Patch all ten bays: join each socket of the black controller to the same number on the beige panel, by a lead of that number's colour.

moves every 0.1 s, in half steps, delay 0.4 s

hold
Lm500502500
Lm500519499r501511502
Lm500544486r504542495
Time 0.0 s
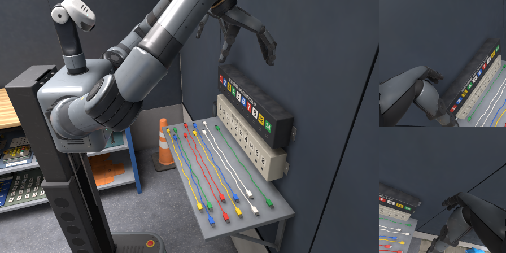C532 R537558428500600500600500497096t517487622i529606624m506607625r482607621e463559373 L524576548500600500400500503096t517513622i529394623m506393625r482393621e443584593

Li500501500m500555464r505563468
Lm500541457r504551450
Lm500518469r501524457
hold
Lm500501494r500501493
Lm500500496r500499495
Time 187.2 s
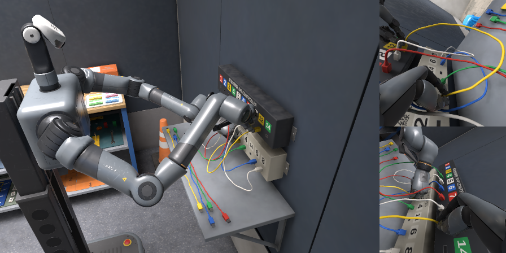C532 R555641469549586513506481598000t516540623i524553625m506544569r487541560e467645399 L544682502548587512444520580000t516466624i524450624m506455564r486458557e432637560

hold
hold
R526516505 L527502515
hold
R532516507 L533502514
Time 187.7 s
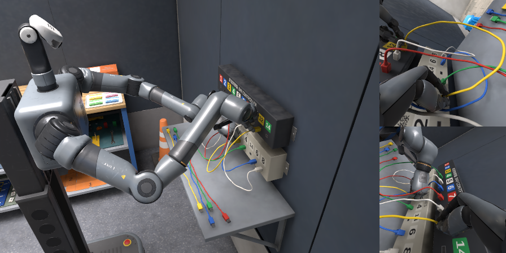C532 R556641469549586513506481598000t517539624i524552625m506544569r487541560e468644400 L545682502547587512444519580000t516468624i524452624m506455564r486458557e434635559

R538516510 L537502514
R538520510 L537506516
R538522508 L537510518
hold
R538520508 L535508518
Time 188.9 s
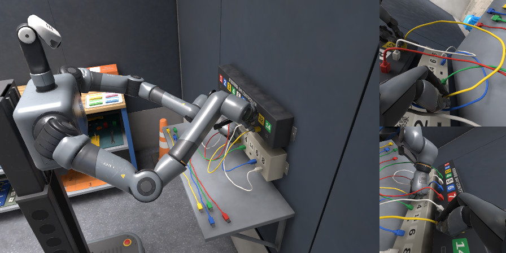C532 R556641469548586513506481598000t517537624i524550625m506544569r487541560e468643401 L546682502548587512444520580000t517469624i524453624m506455564r486458557e435635558

hold
R496508502
R496508500 L496496498
hold
R498498502500500500500 L498498500500500500500
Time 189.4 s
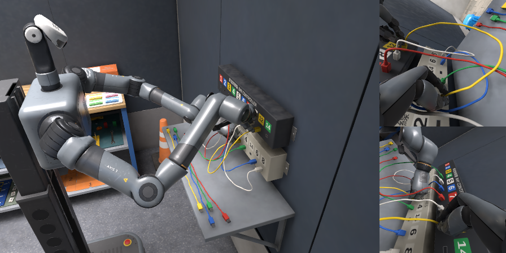C532 R555642469549586513506481598000t515539623i524551625m506544569r487541560e466646398 L545682503548587512443520580000t515465624i524449625m506455564r486458557e432637561

hold
R498500500r500500501
L498498500
hold
R498498500 L498498500
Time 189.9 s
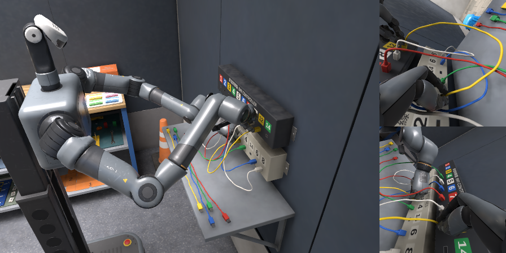C532 R555641469549586513507481598000t515540623i524552625m506544569r487541560e466646398 L544682503548587512443520580000t515464624i524449625m506455564r486458557e432637561

hold
hold
hold
hold
Rt502500500i500499499m500500502r500500501 Lt503491497i500507497m500500502r500500502
Rt502492501i501508500m500500504r500499503 Lt502501499i500495499m500501507r500501505
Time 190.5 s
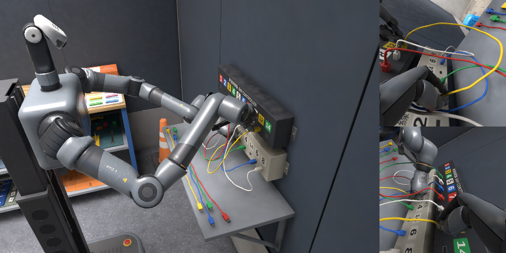C532 R555641469549586513507481598000t515542623i524551625m506544569r487541561e466645398 L544682503548587512443520580000t515464624i524449625m506455564r486458557e432637561

Rt501486501i501513500m500500506r500499505 Lt502507500i501487500r500501505
Rt501486501i501513501 Lt502508500i501486500m500500506r500501506
R500500500 L500500500t501508501i501489501m500500505r500501505
Rt500497500 Lt500503500i500496500m500500504r500501504
Ri500501500
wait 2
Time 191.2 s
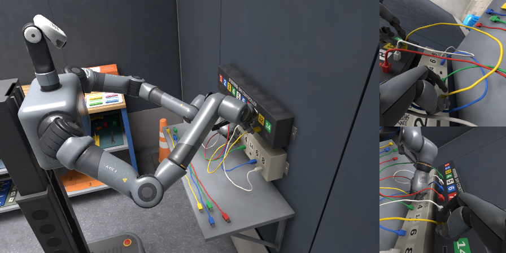C532 R554641469549586513507481598008t517529624i525563625m506543575r487540566e466645398 L544682503548587512444520580008t517471623i525437625m506456572r487459564e432637561

R494500498 L494498498
R474500493500500496500 L470494491502500494500
R451498486502500490500 L443490481505500486500
R425496480505504484500 L413490472509496476500
R409492478505508478500 L397492467512492467500
R405494476503516478500 L390496465509480470500
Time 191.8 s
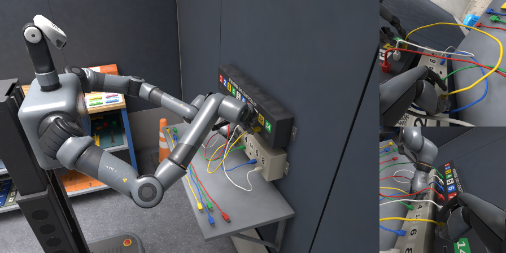C532 R554641468549586514507481598011t517527624i525565625m506543575r487540566e466646398 L544682502548587512444520580010t517472623i525435625m506456575r487460567e431637561

R407498474503528484500e423556470 L388498463507468482500
R417512468502538492500 L388498463502460494500
R430526461500542500500 L385498467498456502500
R450540454500544504500 L386502487498454504500
R472552449500544506500 L391510515498454504500
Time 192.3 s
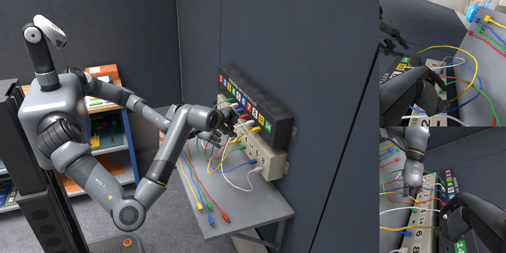C532 R535640463563577512510477597011t517527624i525565625m506543575r487540566e451658386 L522679496564574523442526578010t517472623i525435625m506456575r487460567e413656565

R492562448500544506500 L410516550498454506500
R506568448498544506500 L432522581498454506500e444516505
R512570449498544504500 L453528602500454506500e449506518
R516570449498544504500 L465530610500454506500e451502516
R516570449498544504500 L471528613498454506500e455500514
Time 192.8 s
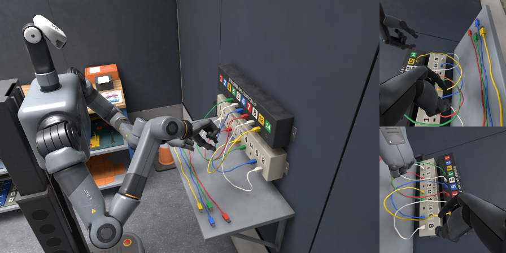C532 R519647451564576489544475586011t517527624i525565625m506543575r487540566e432669382 L492679493551573545417527549011t517472623i525435625m506456575r487460567e397673554

R516570451500542504500 L473528613498454506500e459500512
R518574457500542504500 L477530613500454506500e467500510
R520578463498544504500 L487532616500454506500e478498507
R519582471498544502500 L519532605500454506500e512500495
R519586481498542502500 L556534587498456504500e553504478
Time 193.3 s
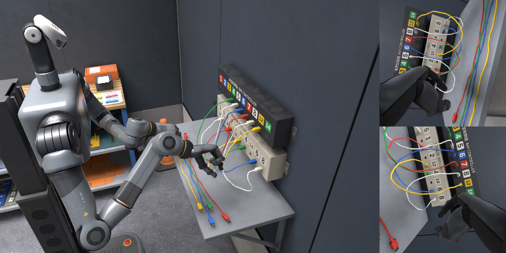C532 R521666436551578464576478561011t517527624i525565625m506543575r487540566e421675386 L478686519525577559403524510011t517472623i525435625m506456575r487460567e383675557

R519582487500534502500 L573530559500464502500e573502471
R518570495500524502500 L573524533500476502500e573498473
R510550500500514502500 L555516517500486502500
R504532502500508500500 L534514508500494500500
R502514500 L516508505500498498500
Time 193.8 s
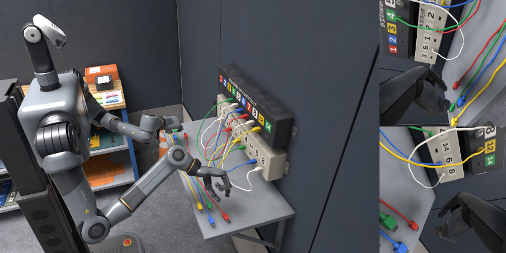C532 R525687426531579446595481526011t517527624i525565625m506543575r487540566e419679395 L479694548496579562407519469011t517472623i525435625m506456575r487460567e383675557

hold
R500500500 L502498500500500500500
hold
hold
R498508500498500500500 L498510500498504498500
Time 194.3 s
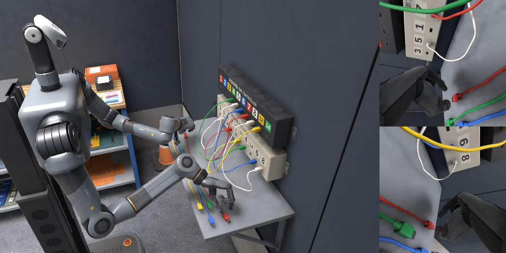C532 R528700425523579443597482513011t517527624i525565625m506543575r487540566e421680400 L491699553486579560412518457011t517472623i525435625m506456575r487460567e395674552

R496520498 L498522500498508498500
R498526498 L498528500498508498500
R500526500 L498528500
R500524500 L498524500
R500516500 L500516500
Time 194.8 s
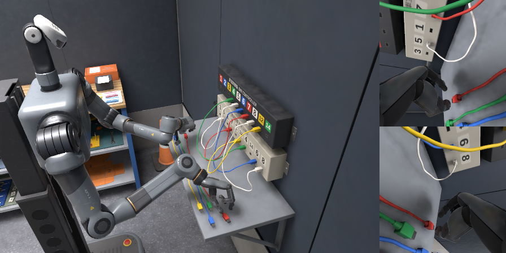C532 R528700425523579443597482513011t517527624i525565625m506543575r487540566e420680400 L491700553487579560411518457011t517472623i525435625m506456575r487460567e395674552

R498510500 L500508500
hold
R500500500
hold
Rt500502500i500498500
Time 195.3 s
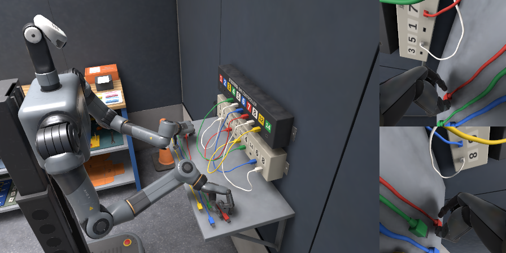C532 R528707425523578442597481513011t517527624i525565625m506543575r487540566e419681400 L491706553490579560410519460011t517472623i525435625m506456575r487460567e392675553

Rt500506500i499494500 Lt500496500i500503500
L498500500
R500500498t500505500i499494500 Lt500496500i500504500
Rt501502499i500497499 Lt500496500i500504500
Rt501507498i499492497m500500498r500500499 Li500504500
Rt502513496i499487495m500500497r500500497 Lt500500499i500501500
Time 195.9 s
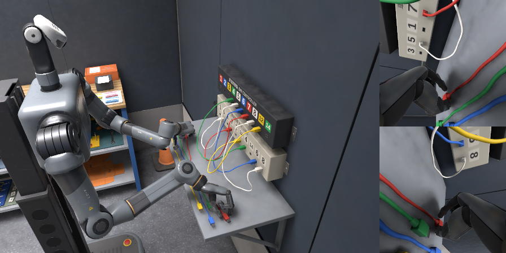C532 R528707425523578442597482514007t517530624i525563625m506543575r487540566e419681400 L491706553490580560410519460010t517472623i525435625m506456575r487460567e392675552

Rt502515495i499485494m500500497 Lt501495498i500505498m500500499r500500499
Rt502516495i499485494m500500497r500500497 Lt501489497i499511496m500500497r500500497
R494480504498498500500m500500497r500500497 L498486498t502486496i499513495
R488454507500494498500t503514496m500500497r500500497 L498466496m500500497r500500497
R463434518500486498500m500500497r500500497 L496444492500510500500t502487496i499513495m500500497r500500497
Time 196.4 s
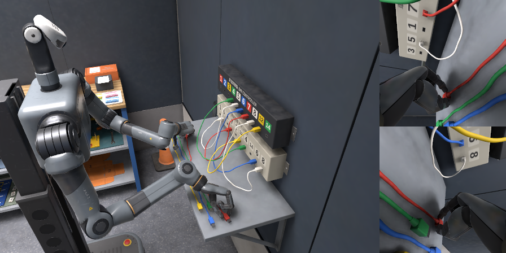C532 R528707425523578442597482514003t516532623i525559625m506544573r487540565e419681400 L491706553490580560410519460004t517468624i525439625m506456575r487460567e392675552

R436424531500478500500 L495430486500522500500m500500497r500500497
R423432556502470500500m500500497r500501497 L493430486498528498500t503487496m500500497r500500497e482486535
R428452579502464500500 L495438488498532498500
R439470597502462500500t505514495m500500497e484500491 L498446492498534500500m500500497r500499497
R453482608502460500500m500501498r500501499 L504448494498534500500
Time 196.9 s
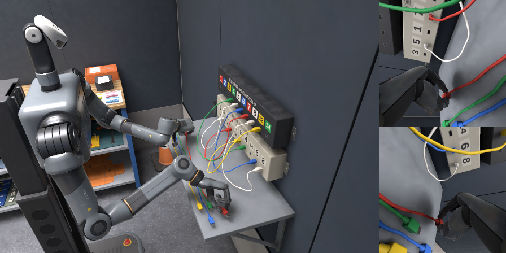C532 R524699427527578444596481519001t515534623i525559625m506544569r487540560e417681398 L491700552492580560409519463001t516466623i525440624m506456571r487460563e392675553

R461488612502460500500 L508448498498534498500m500500497r500499498
R465490614502460500500 L510448502498534498500
R465490614504460500500 L514450505498534498500m500499498r500499499
R465492614504460500500 L516450509498534498500
R467492615504460500500 L520450511498534498500
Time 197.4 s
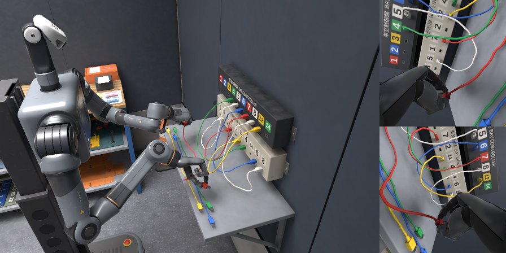C532 R507687449544579457585480549002t515534623i525559625m506544565r487541557e410681395 L490683549511580559402520491001t515466623i525440624m506456566r487459558e387671563

R467492615504460500500 L521450513498536498500
R467490613504460500500 L521452513496536498500
R467490613504458500500e543494528 L521452515496534498500
R471492613504458500500 L521452517498534498500
R477492613502460500500 L523454517498534498500
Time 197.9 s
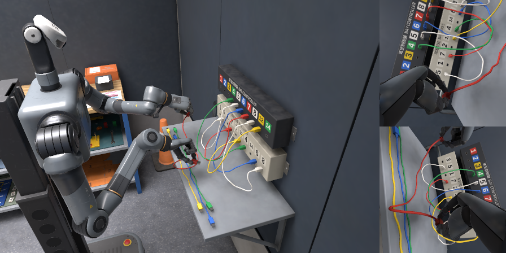C532 R498684481556579477561478576002t516533623i525559625m506545564r487542557e415682402 L495669550531580551405522523002t515466623i525440624m506455564r487458557e383664573

R503492610502462500500 L525454517498534498500t505487496
R537494604504464500500e582468542 L527456517498534500500
R572498583504470500500e593454532 L529458517496534500500e512436533
R601500559504478500500e587448528 L533458518496536498500
R616500541504488500500e577446530 L543458520498534498500
